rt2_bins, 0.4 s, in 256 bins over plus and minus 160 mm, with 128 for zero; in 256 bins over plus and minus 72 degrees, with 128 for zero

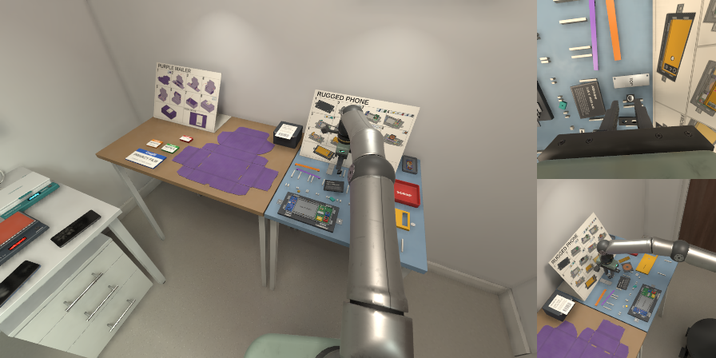R 759 -94 59, -1 -2 -100, 94 -34 -1, 27. Base. Camera 14 156 690, 71 5 -70, 7 -100 0

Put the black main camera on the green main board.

0 132 126 127 127 128 127 192 128 128 128
